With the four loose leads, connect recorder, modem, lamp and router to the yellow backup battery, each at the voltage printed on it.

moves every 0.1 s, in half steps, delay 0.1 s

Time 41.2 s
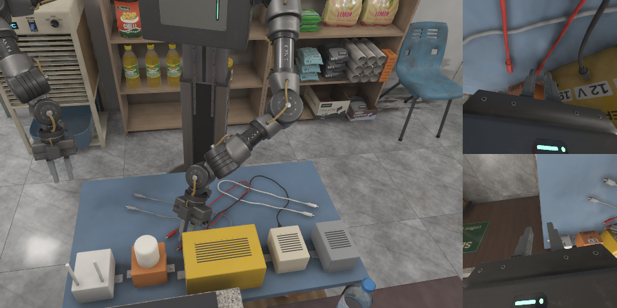C543 R382702424511593464595500531029e339598483 L475730391479584450579484440017e544648454

L494512499501502502500
L499506498
hold
hold
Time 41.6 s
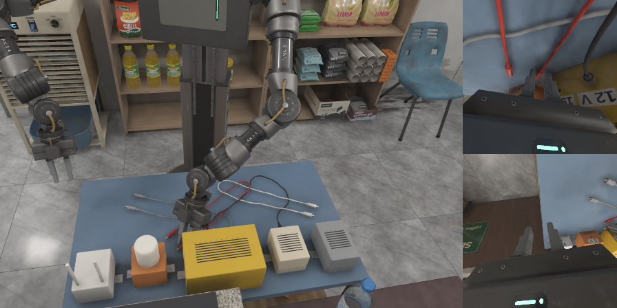C543 R382702424511593464595500531029e339598483 L474732391478584450578485439017e542648455

L502502499500498500482
hold
hold
L500502500499500498500
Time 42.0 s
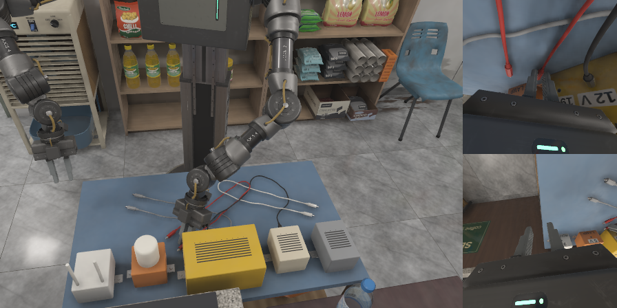C543 R382702424511593464595500531029e339598483 L474732391478584450578485440011e542649455

hold
hold
L499494506
L497486514
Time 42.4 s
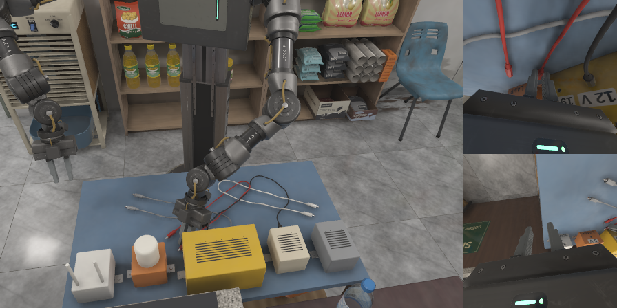C543 R382702424511593464595500531029e339598483 L474732391478584450578484440010e542649455

L495470527
L495456541
L498442553501496502500
L508438558501490502500
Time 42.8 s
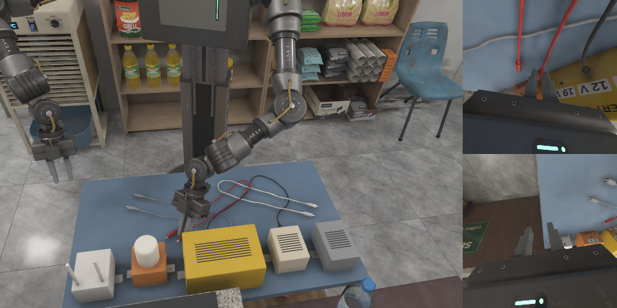C543 R382702424511593464595500531029e339598483 L473726397478584449578484440010e547648455

L542452556503472505500
L577470548504454507500e558526537
L608490536506440510500e563534548
L620498529505432511500e559538557
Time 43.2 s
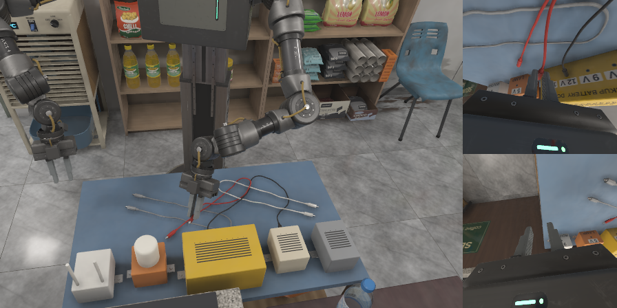C543 R382702424511593464595500531029e339598483 L483717407486584447590488458010e557652459

L625506526505430511500e555542565
L622508521502432511500
L607516501501442509500
L586522479500456507500
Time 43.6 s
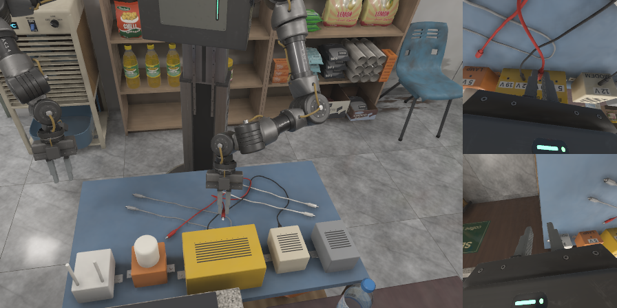C543 R382702424511593464595500531029e339598483 L506718412503585447600497501010e568659471

L558526461500472504500
L532524456499486503500
L513516461
L507510474
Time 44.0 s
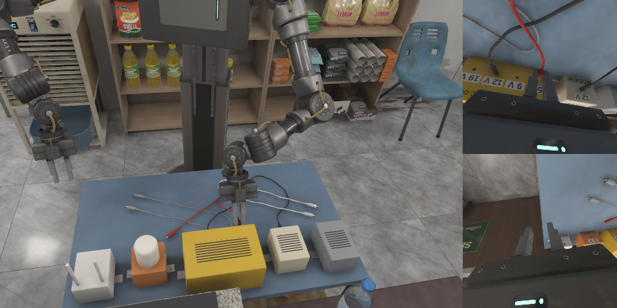C543 R382702424511593464595500531029e339598483 L517723405510585448598500519010e572658473

L503504486
hold
hold
L500500500
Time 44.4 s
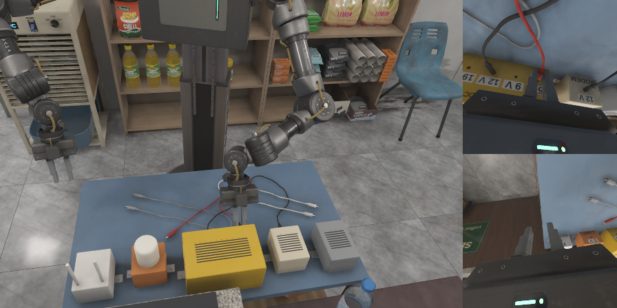C543 R382702424511593464595500531029e339598483 L517723402510585448598500518010e572657471

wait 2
L501498494e501494490
L503498489
L505498485
R500500500 L503500486500500500500
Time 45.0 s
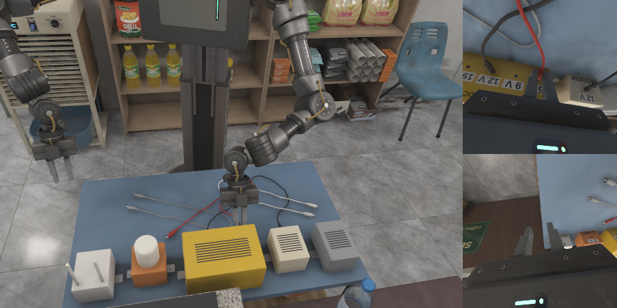C543 R382702424511593464595500531029e339598483 L517723401510585448598500518010e572656469

L502500485
L502498485
L503498482
L503498479
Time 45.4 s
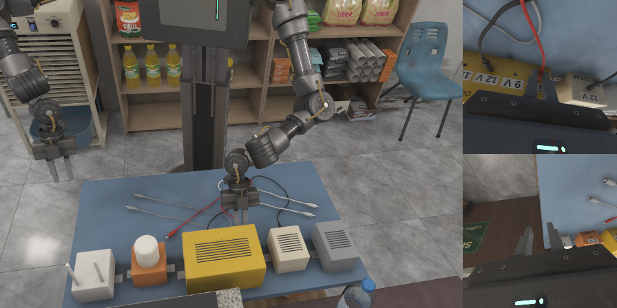C543 R382702425511593464595500531029e339598483 L518723399510585449598500518010e571656468

L506498475
L505498473
L503500479
hold
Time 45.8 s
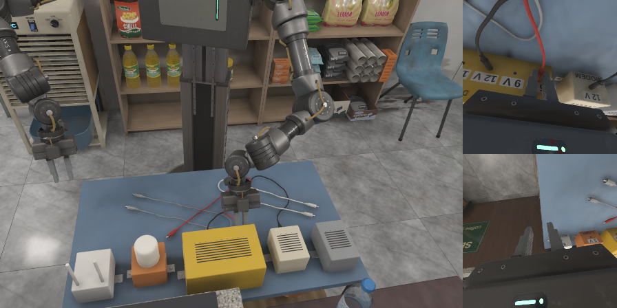C543 R382701425511593464595500531029e339598483 L518723398510586449598500518010e570655468

hold
hold
L501498487
L501500494
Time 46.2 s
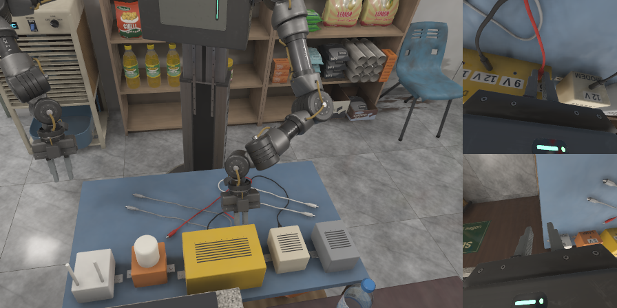C543 R382701425511593464595500531029e339598483 L518723398510586450598499518010e570655468

L500500500
L499500503
hold
hold
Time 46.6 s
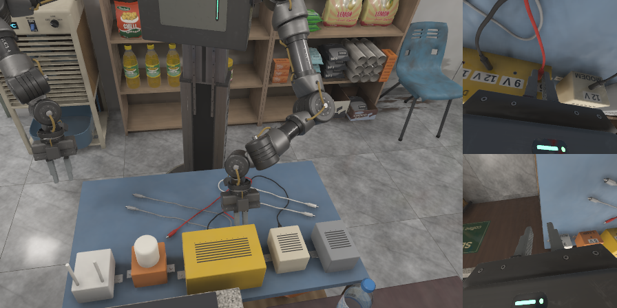C543 R382702424511593464595500531029e339598483 L518724398510585448598500519010e571656468

L498500501500500500515
hold
hold
hold
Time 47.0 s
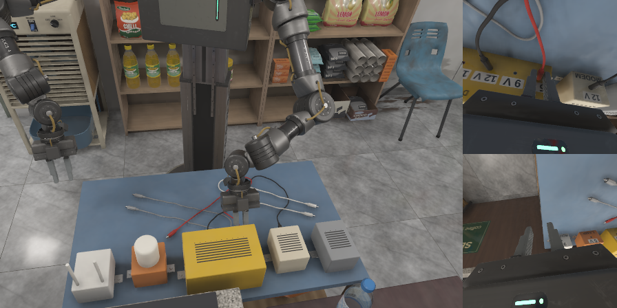C543 R382702424511593464595500531029e339598483 L518724398510585448598500519021e571655468

R503500501 L501498502
R512502497500504500500 L500494507503500501500
R529506494499510498500 L498488515506500501500
R560510486501520497500 L496476531511502503500
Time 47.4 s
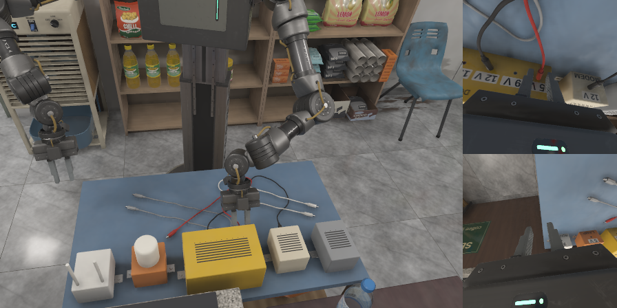C543 R383702424511593464596500529029e339598483 L518723399510585449598500518025e571656469

R581516482501526497500e559520444 L497468544514504503503e486524523
R581514482501526497500 L503468543513508501500
R561512485501522497500 L512476535510508501500
R547508489501518497500 L515480531509510499500
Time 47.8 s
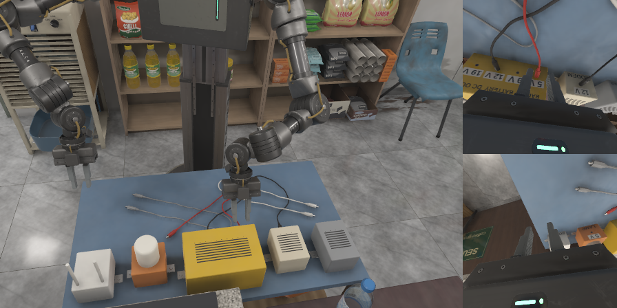C543 R397705421507593463599498513029e348602474 L518717406506589455599500515028e569660472

R544510491501516497500 L511480529507510500500e497502502
R546508490499514498500 L503476524506512501500e520464468
R555510487499518498500 L519476530507514500500e564418441
R586516479501528497500 L554470549509530499500e612394456
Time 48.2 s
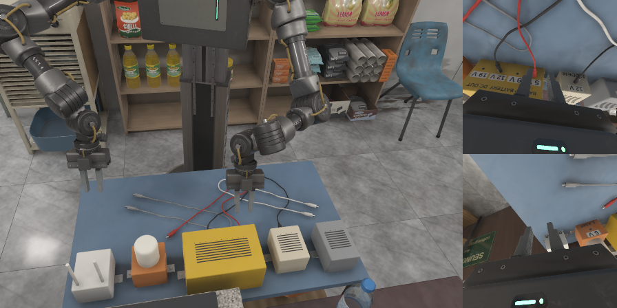C543 R406706419504593462600496502029e356605468 L519713411502591458600501507028e570659473

R615522473500540496500 L588468565509548499500e646394500
R635524470500544496500e628576460 L604466572507562500500e659406547
R637522471497546495500e629602480 L606466571504564500500e647416573
R634524473497546495500e637612499 L591470563503558501500e622428582
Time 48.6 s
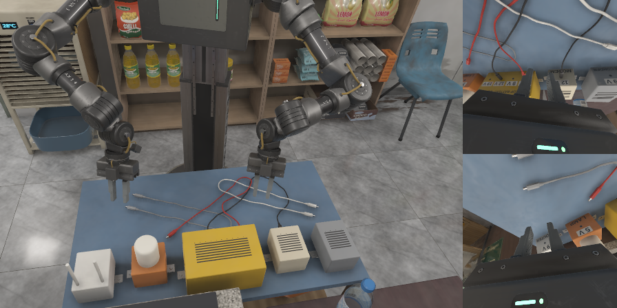C543 R428711413498593462597493477029e376614460 L535707423491592463597500476028e595640471

R630526470497546495500e649602508 L570474548500548500500e592438572
R627528470497544495500e658586519 L548482531500534500500
R617530469498540497500e655566525 L531490519500520500500
R594534469496532498500e632542526 L514494508501510502500
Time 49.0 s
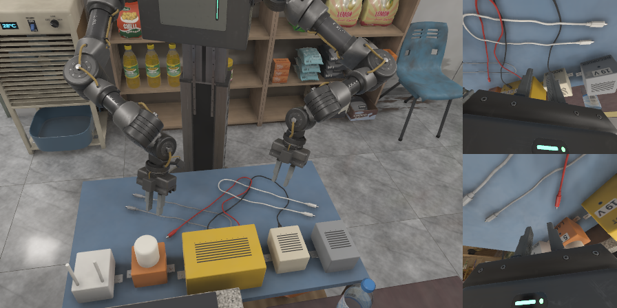C543 R454716408490592463585489449029e404633461 L548702432481593467586499449028e614628484

R562536471497522499500e601522522
R532532475497512499500e562512516
R509522480e530508510
R497512488e506508506
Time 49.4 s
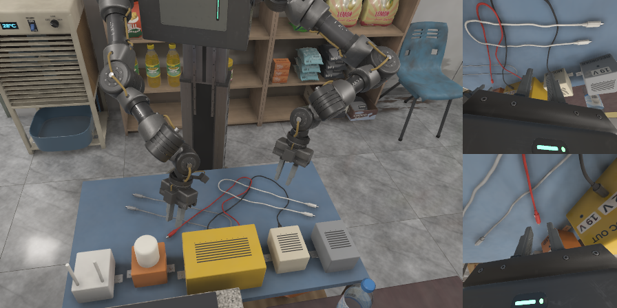C543 R466722403485592465577488437029e426639465 L549702432480593468584500446028e616626486

R497504492e498506504 L500500500
hold
R499500498
hold
